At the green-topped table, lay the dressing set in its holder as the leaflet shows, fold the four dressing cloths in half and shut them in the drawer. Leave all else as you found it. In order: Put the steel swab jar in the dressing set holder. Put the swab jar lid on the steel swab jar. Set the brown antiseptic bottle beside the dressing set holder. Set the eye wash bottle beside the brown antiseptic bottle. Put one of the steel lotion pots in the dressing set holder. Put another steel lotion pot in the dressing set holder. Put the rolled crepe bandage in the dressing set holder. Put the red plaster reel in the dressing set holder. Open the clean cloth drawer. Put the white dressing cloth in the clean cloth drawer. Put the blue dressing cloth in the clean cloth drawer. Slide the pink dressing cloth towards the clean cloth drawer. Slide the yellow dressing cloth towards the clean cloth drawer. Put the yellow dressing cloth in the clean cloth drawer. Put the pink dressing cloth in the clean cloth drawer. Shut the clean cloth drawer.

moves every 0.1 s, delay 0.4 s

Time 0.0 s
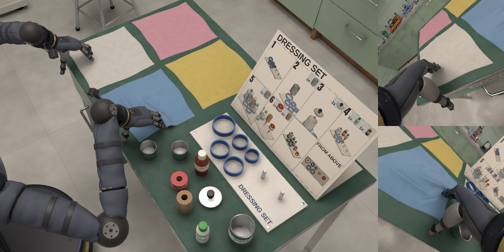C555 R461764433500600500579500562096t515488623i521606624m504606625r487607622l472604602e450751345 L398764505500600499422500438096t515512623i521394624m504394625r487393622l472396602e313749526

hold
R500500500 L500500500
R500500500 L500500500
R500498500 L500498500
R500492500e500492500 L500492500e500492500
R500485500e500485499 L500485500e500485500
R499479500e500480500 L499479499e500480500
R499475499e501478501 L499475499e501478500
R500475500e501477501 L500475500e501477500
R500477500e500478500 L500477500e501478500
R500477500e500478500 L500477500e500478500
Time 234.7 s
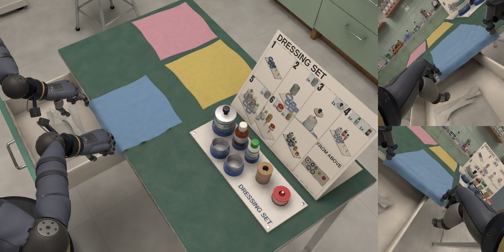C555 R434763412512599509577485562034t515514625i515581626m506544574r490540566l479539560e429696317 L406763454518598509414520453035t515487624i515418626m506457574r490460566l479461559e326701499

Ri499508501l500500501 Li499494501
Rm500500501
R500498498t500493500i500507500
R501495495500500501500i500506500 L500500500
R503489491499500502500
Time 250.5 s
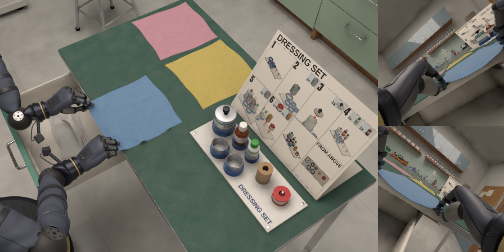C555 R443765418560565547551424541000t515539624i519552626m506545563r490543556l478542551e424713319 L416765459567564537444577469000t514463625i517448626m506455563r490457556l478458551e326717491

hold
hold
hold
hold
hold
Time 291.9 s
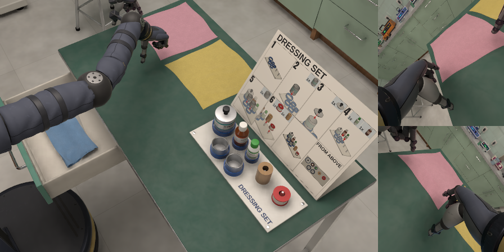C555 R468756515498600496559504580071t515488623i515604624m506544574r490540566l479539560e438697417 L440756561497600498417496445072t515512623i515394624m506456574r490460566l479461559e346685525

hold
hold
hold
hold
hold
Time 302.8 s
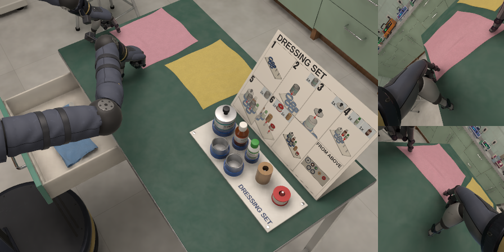C555 R448765500498600498559503580073t515488623i515609622m506544574r490540566l479539560e446705402 L419765546498600499417498445069t515512623i515400625m506456574r490460566l479461559e325683532

R492501495 L491503494
R492501495 L490503494i501506501
R491501495 L490503494
R491501495 L490503495
R491501495 L490503494i501507502
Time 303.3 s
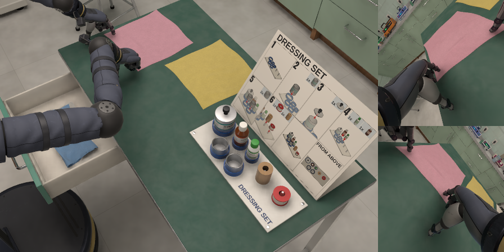C555 R443765497498600498559503580073t515488623i515608623m506544574r490540566l479539560e447705400 L415765543498600499417498445068t515512623i515402626m506456574r490460566l479461559e321683533

R492501495 L490503494
R492501495 L491502494499500502500
R491501495 L491503494
R491501494 L490503495
R492501494 L490503494
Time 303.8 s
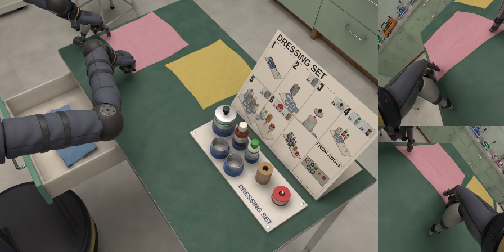C555 R439765494498600498560503580073t515488623i515608623m506544574r490540566l479539560e447706398 L410765540498600499417498445069t515512623i516401625m506456574r490460566l479461559e317683534

R492501495e502497499 L490503494
R491501495e501497500 L490503494i500507501e495497502
R491500495 L490503495
R491500495 L490503494
R492501495 L490503494
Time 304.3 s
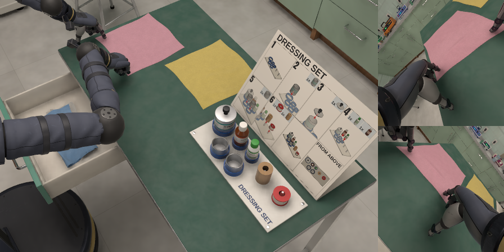C555 R435765491498600498560503580073t515488623i515608623m506544574r490540566l479539560e448707396 L406765537498600498417497445069t515512623i516401626m506456574r490460566l479461559e313683534

R492501495 L491503494
R492501495 L491502495i500507502
R492501495 L490502494i500508502
R492501495 L490503494
R491501495 L490503495
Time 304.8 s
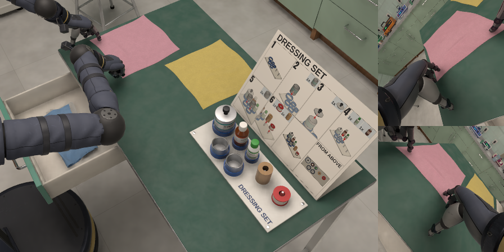C555 R430765488498600497559503580073t515488623i515608623m506544574r490540566l479539560e448707395 L402765534497600498417497445069t515512623i515401625m506456574r490460566l479461559e309683534

R491501494 L491503495
R492501495 L490503494i501507501
R492500495499500501500 L490503494
R492500495 L490503494
R491501495 L491502494
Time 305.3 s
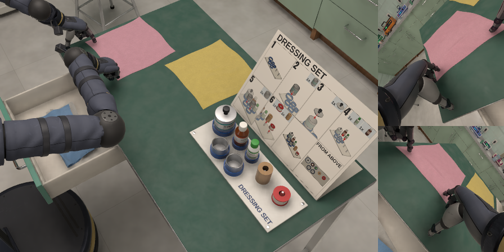C555 R426765486498600497560503580073t515488623i515608623m506544574r490540566l479539560e448708394 L397765531497600498417497445069t515512623i515401626m506456574r490460566l479461559e305683534

R491501495 L491502494i501507502
R492501494 L491502495i501508502
R492501494 L490502494
R492501495 L490503494
R491501495e500498502 L490503494i500507501
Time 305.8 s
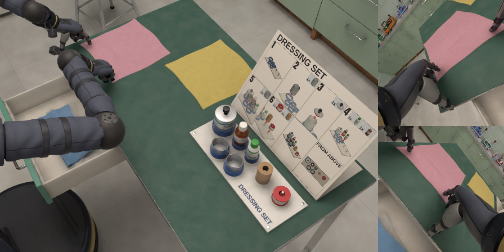C555 R422765483497600497560504580073t515488623i515608623m506544574r490540566l479539560e448709393 L393765528497600498417497445069t515512623i515401625m506456574r490460566l479461559e301683534

R491501495 L490503494
R491500495 L490503494
R491500495 L491502495e496496500
R492501495 L491502495
R491501495i500501499 L491502494
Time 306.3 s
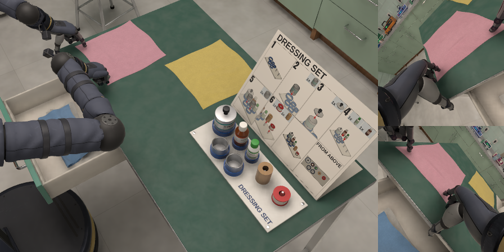C555 R418765480497600497560504580073t515488623i515608623m506544574r490540566l479539560e448709393 L389765526497600498417497445068t515512623i516402626m506456574r490460566l479461559e298684533

R491501495 L490502494
R491501495 L490502494
R492500494 L491502495
R492500495 L491502494499500502500
R492501495i501501499 L491502494
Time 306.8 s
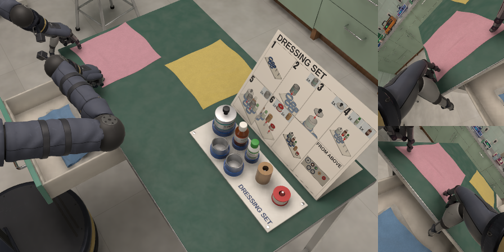C555 R413765477497600497560504580073t515488623i515608623m506544574r490540566l479539560e448710393 L385765523497600498417497445068t515512623i515402626m506456574r490460566l479461559e294683533

R491501495 L490503495
R492501495499500500500 L490503495
R492501495 L491502495
R493501496 L492502495
R495501497 L494502496
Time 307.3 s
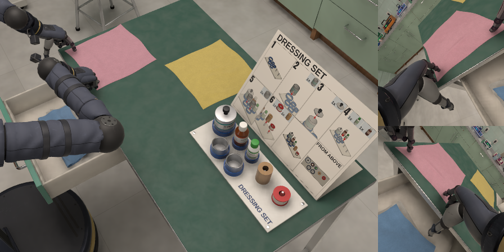C555 R409765474497600497560504580073t515488623i515607623m506544574r490540566l479539560e447711393 L380765520496600498417496445068t515512623i515402626m506456574r490460566l479461559e291683532

R497501498
L498503499
hold
Ri501501499
hold
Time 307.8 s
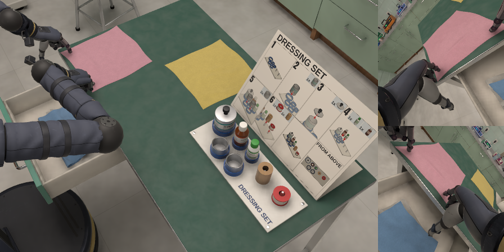C555 R405765472498600497560504580073t515488623i515608623m506544574r490540566l479539560e447713393 L377765518496600498417496445068t515512623i515402625m506456574r490460566l479461559e288683532

Ri501501499
Ri501501499
Ri501501499
Ri501501499
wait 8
R500499500
R501497500
R502495501i501501499
R503494502
R505494504i500501500
R507496505i499501500e503493501
R508498505
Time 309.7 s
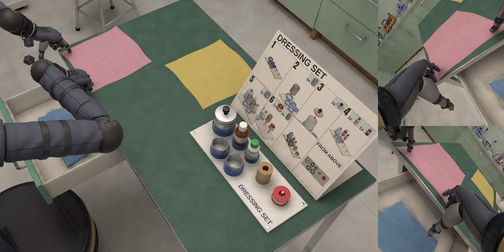C555 R405764472497600496559505580072t515488623i516606624m506544574r490540566l479539560e447712393 L376765517497600498417496445068t515512623i515402625m506456574r490460566l479461559e288683532

R509500506
R507502505
R504504503
R502506501
R500506500
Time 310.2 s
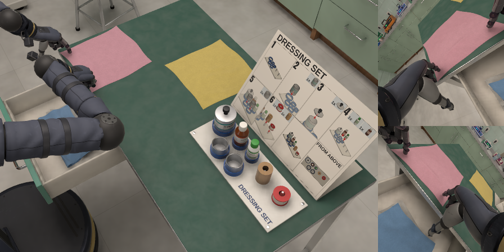C555 R408762474497600496559505580072t515488623i515605624m506544574r490540566l479539560e448710394 L376765517497600498417496445068t515512623i515402625m506456574r490460566l479461559e288683532

R500505500
R500504500
hold
R500503500499500501500
Ri501503499
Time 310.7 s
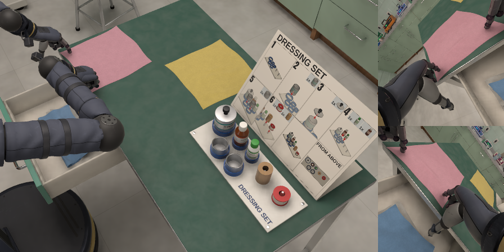C555 R410765475497600496560505580071t515488623i515604624m506544574r490540566l479539560e447711393 L376765517497600498417496445068t515512623i515402625m506456574r490460566l479461559e288683532

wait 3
R500503499i502503499 L498502500
R499503499i502504499 L498502499
R497503498 L497503499
R495503497 L497503498
R495503497 L496502498
R494502497 L495502498
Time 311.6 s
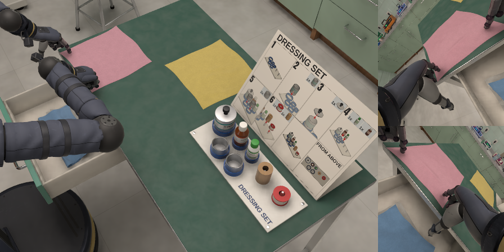C555 R410765475497600497559504580071t515488623i515605624m506544574r490540566l479539560e447711393 L376765517496600498417496445068t515512623i515402625m506456574r490460566l479461559e287683531

R493501497i502497501 L495503498
R493501497i501495502 L495503498
R494501496i501495502 L495502497
R494501496i500495502 L495502497
R495501496i500494503 L496503497
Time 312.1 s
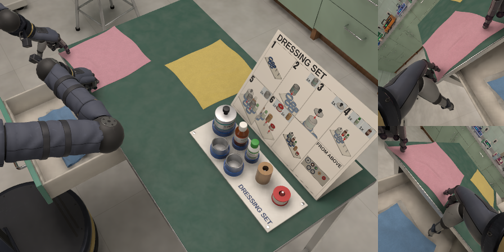C555 R408765474497600497560504580074t515488623i515611622m506544574r490540566l479539560e447712393 L375765516496600498417496445068t515512623i516402626m506456574r490460566l479461559e286683531

R494501496i500493503 L496503497
R494501496i500492503 L495502497
R494502496i500492503 L495502498
R494502496e500499502 L495502498
R494502496 L495502498
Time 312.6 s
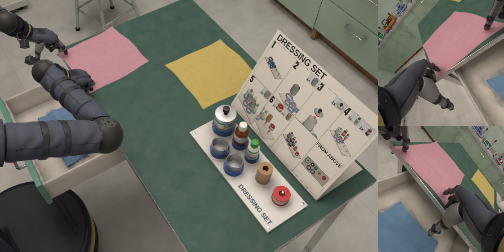C555 R405765472497600497560504580074t515488623i516610622m506544574r490540566l479539560e447713393 L373765515496600498417496445068t515512623i515402625m506456574r490460566l479461559e285684531

R494502496i501492503 L496502497
R494502496i501492503 L496502497
R494502496i501491503 L496502498
R493502496 L495503498
R493502496 L495503498
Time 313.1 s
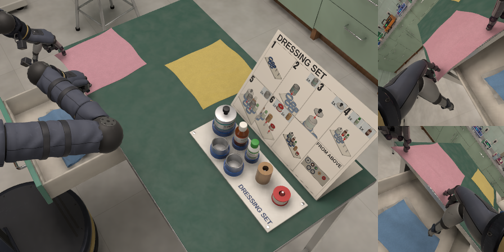C555 R403765470497600497560504580073t515488623i515607623m506544574r490540566l479539560e446713393 L371765514496600498417496445068t515512623i516402625m506456574r490460566l479461559e283684530

R494502496 L495502497
R495502497
R496502498 L497502498
hold
hold
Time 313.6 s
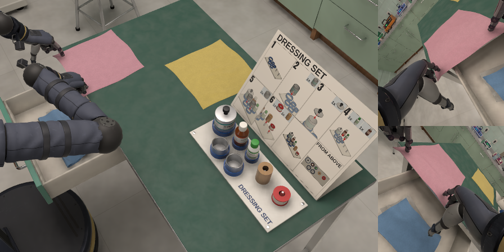C555 R400765468497600497560504580072t515488623i515606624m506544574r490540566l479539560e446714394 L370765513496600498417496445069t515512623i515401625m506456574r490460566l479461559e282684530

R498502499
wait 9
Ri502493502
hold
hold
hold
hold
hold
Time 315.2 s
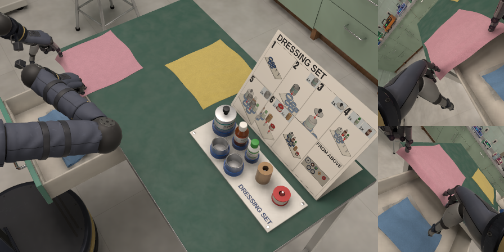C555 R399765468497600497560504580072t515488623i515605624m506544574r490540566l479539560e445714394 L369765513496600498417496445068t515512623i515403626m506456574r490460566l479461559e281684530

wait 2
Ri501492502
Ri501491502
Ri501490503
Ri501490503
Ri501488503
Ri501488503 Li501505501
Ri501487503 L500501501i500491499
Li499487497
Li499488497
Li499488496
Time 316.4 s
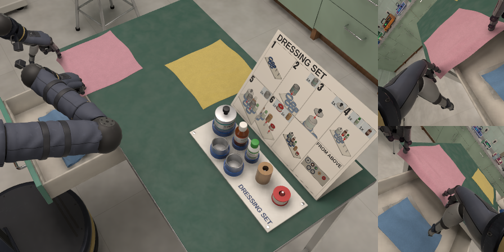C555 R399765468497600497560504580071t515488623i515604624m506544574r490540566l479539560e445714394 L369765512496600497417495445065t515512623i516408627m506456574r490460566l479461559e281684530

Li499487495
Li499486495
Li500485494
Li500484494
Li500483493
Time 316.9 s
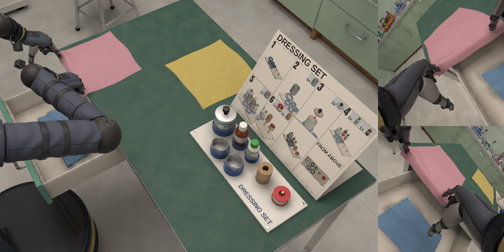C555 R399765468498600497560504580069t515488623i515600625m506544574r490540566l479539560e445714394 L368765512495600497417494445068t515512623i515403626m506456574r490460566l479461559e281684530

Li500482493
Li500482492
Li500481492
Li500480491
Li501480491
Li501479491
Li501479490
Li501479490
Li501478490
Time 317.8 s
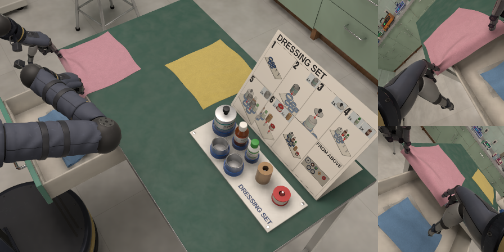C555 R399765468498600497560504580069t515488623i516599625m506544574r490540566l479539560e445714394 L368765512495600497417494445070t515512623i515399625m506456574r490460566l479461559e281684530

Li501478490
hold
Li501478489
Ri500506499
Ri499512497
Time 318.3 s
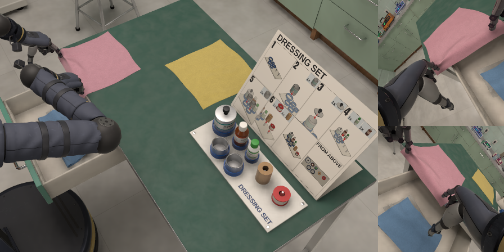C555 R399765468498600497559504580068t515488623i516598626m506544574r490540566l479539560e445714394 L368765512495600497417494445071t515512623i515397624m506456574r490460566l479461559e281684530

Ri499512497
Ri499510497
Ri499510497 Li501478488
Ri499511497
Ri499511496 Li501478488
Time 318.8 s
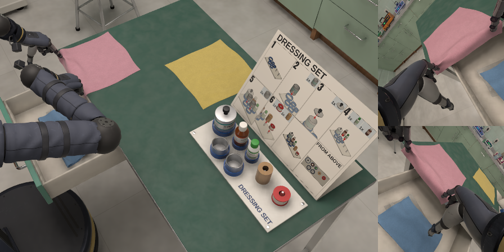C555 R398765467497600496559505580068t515488623i516597626m506544574r490540566l479539560e445714394 L367765511495600497417494445071t515512623i515397624m506456574r490460566l479461559e281684529

Ri499512495 Li501478488
Ri499512495 Li501478488
Ri499513494
Ri499514494 Li501477488
Ri499515493
Ri499516493 Li501477487
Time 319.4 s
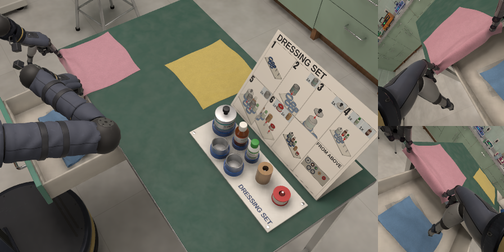C555 R398765467497600496559505581070t515488623i515601625m506544574r490540566l479539560e445715394 L367765511495600497417494445071t515512623i515396624m506456574r490460566l479461559e281684529

Ri499517493
Ri499517492
Ri499518492
Ri499518492 L507499505
hold
Ri500518491
hold
Ri500519491
Li501477487
Ri500519490
hold
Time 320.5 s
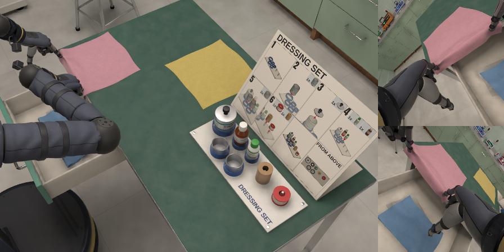C555 R397765466496600496559506581071t515488623i515603624m506544574r490540566l479539560e445715394 L367765511495600497417494445071t515512623i515396624m506456574r490460566l479461559e281684530

Ri500519490
Ri500519490
Ri500519490
Ri500520490
Ri500520489
hold
Li501477487
Li501477487
Li501477487
hold
hold
hold
hold
Ri501520489
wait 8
Li501476487
hold
Ri501521489
hold
Li501477487
hold
Li501478487
hold
hold
R506500505i500521488 L507498505i501478488
R505499504 L505497504
R503497503 L504496503i501479488
R502495502 L502494502i501480489
R499493499i500505497 L501490501i501481489
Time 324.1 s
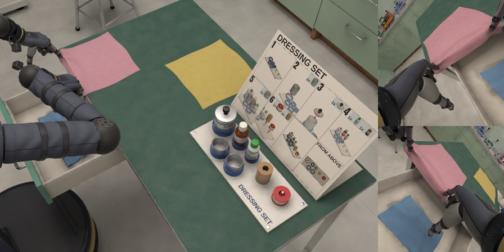C555 R397766466496600495559506581072t515488623i515605624m506544574r490540566l479539560e445715394 L367766511494600497417493445072t515512623i515395624m506456574r490460566l479461559e281684530

R498490497i500489506 L498489497i500505502
R500485498i500486507 L500486497i499514507
R506484499i500490505 L506485499i499514507
R516486500i500495502e509487494 L516487499e514494505
R526489500500501500500e512485487 L525489499500501500500e525494508
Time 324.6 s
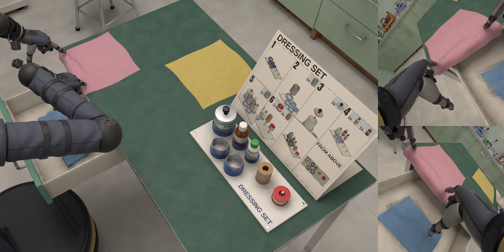C555 R397763466496600496559505580079t515488623i515619617m506544574r490540566l479539560e445714394 L367763511495600497417494445080t515512623i516378616m506456574r490460566l479461559e279683529

R533491499 L532491500e532497509
R537493499500501500500 L537492499500501500500e538496509
R541495498500502500500 L540495497
R544497497500502500500 L543497497500502500500
R545499496500502500500 L545499496
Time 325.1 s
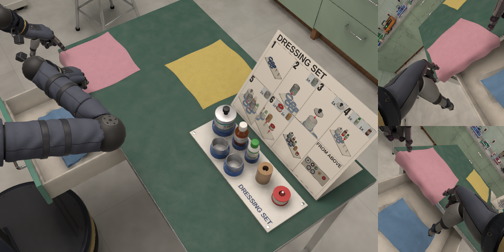C555 R405756466497600496560505580072t515488623i515606624m506544574r490540566l479539560e449709392 L375756511496600497416495446072t515512623i515394624m506456574r490460566l479461559e284681531

R546500495500503500500 L546499495500502500500
R546500495 L546500494500502499500e547499496
R547499495500502500500e506490479 L547500494500502499500
R547499495500503500500e504490482 L547499495501502500500
R546500495501503500500e503491483 L547499495501502499500
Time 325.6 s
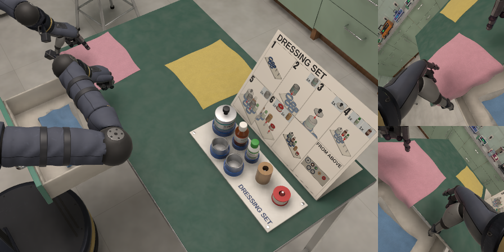C555 R428754465497600496563506578072t515488623i515606624m506544574r490540566l479539560e455703378 L398754510495600497415494448072t515512623i515394624m506456574r490460566l479461559e307680534

R546501495500503500500 L546500494500502499500
R547500495 L546500495500502500500
R546499495500502499500 L546500495
R546500494501503499500 L546500495500502499500
R546500495501503500500 L546500495500502499500
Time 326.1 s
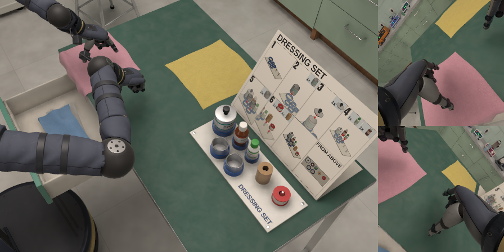C555 R454754463496600496566506575072t515488623i515606624m506544574r490540566l479539560e458699368 L424754507495600497413494451072t515512623i515394624m506456574r490460566l479461559e332680531

R546500495500503500500 L546499495500502499500
R546499495 L546500495501502499500
R544501495500502499500 L545501495501502499500
R539504496e501497509 L540504496
R533507497500502500500 L533507497
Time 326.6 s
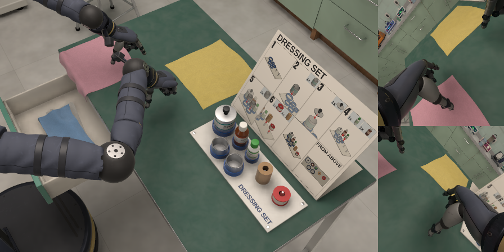C555 R479754460496600496570506571072t515488623i515606624m506544574r490540566l479539560e458697364 L449754504495600497411494455072t515512623i515394624m506456574r490460566l479461559e353683521

R525509498 L525510498
R518511499 L519512499
R512510500 L513510500
R507507500 L508506500
R503503500 L503503501500501500500
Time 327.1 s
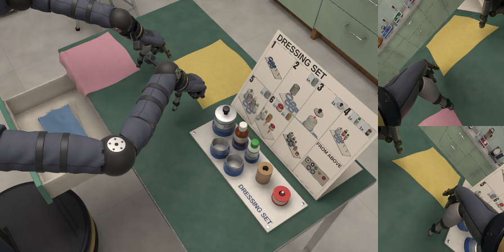C555 R501756459495600496572506569072t515488623i515606624m506544574r490540566l479539560e458696368 L471756502495600497410494457072t515512623i515394624m506456574r490460566l479461559e371688504

hold
hold
hold
R501501500 L501501500
R502503500 L502503501
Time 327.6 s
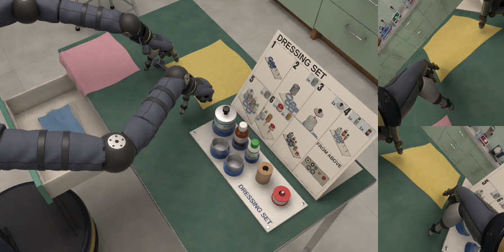C555 R506760459496600496572506569072t515488623i515606624m506544574r490540566l479539560e458698371 L476760502495600497410494457072t515512623i515394624m506456574r490460566l479461559e377693495

R502506501 L503506501
R503507501 L503507501e502510491
R502507501 L503507501
R502507501 L502507501
R500506500 L501506500
